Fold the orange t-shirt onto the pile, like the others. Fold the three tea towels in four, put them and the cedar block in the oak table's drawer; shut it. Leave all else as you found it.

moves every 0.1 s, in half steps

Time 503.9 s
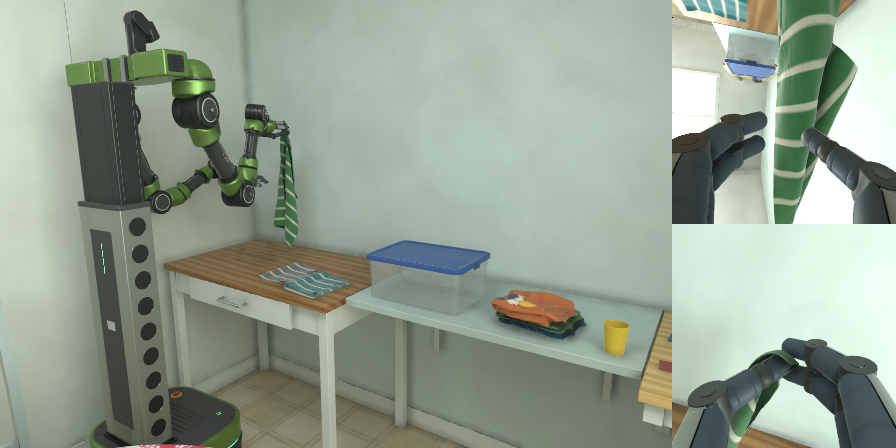C511 R443507806565519574569445453000t500497640i512507645m488504644e403564721 L412564817586529458544500590030t500524645i512477647m488477646e308575758

R501496497514510536500
R501496497512510535500
R500498496512510535500
R500498496513510537500
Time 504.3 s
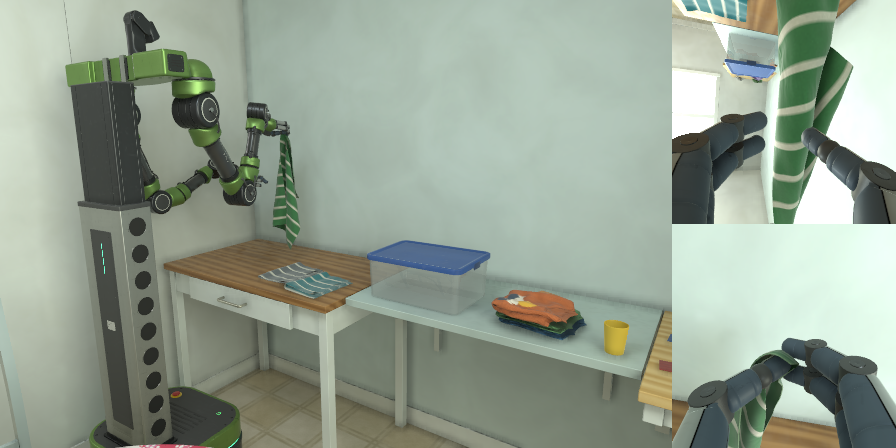C511 R444507805564527572576463446000t500497640i512507645m488504644e404563721 L412564817586529458544500590030t500524645i512477647m488477646e308575758

R500498496513510537500
R501496497514510536500
R502496496513510534500
R502496496513510534500
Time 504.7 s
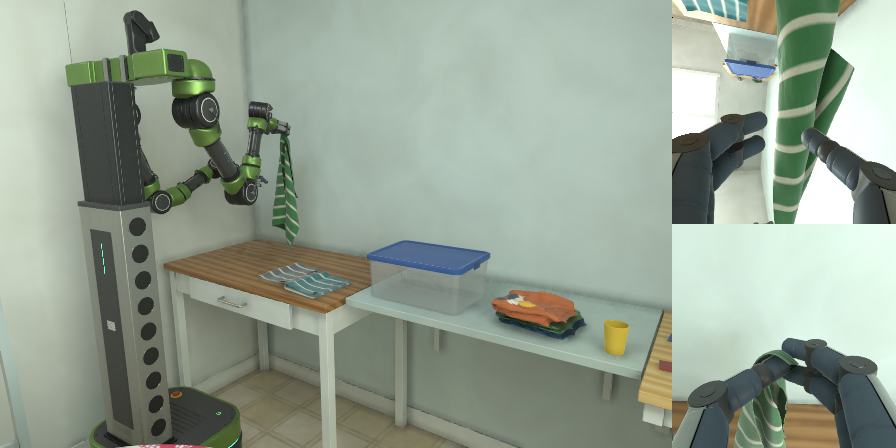C511 R444507805562534570578483439000t500497640i512507645m488504644e406562721 L412564817586529458544500590030t500524645i512477647m488477646e308575758

R500498496508506525500
hold
hold
R499498498
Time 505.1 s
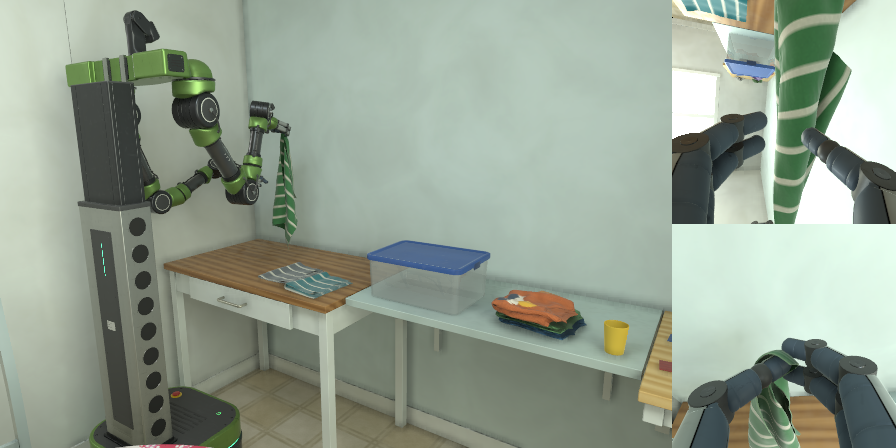C511 R444507805560538570578492438000t500497640i512507645m488504644e407562722 L412564817586529458544500590030t500524645i512477647m488477646e308575758

hold
hold
hold
hold
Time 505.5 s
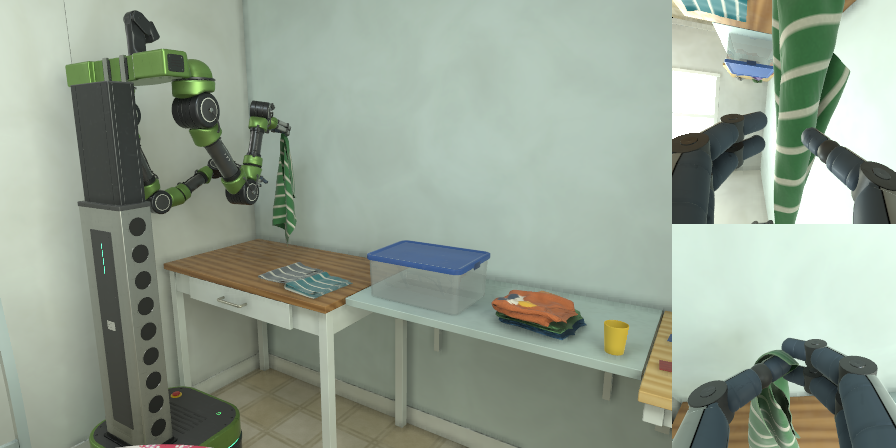C511 R444507805560538570578492438000t500497640i512507645m488504644e407562722 L412564817586529458544500590030t500524645i512477647m488477646e308575758

hold
hold
hold
hold
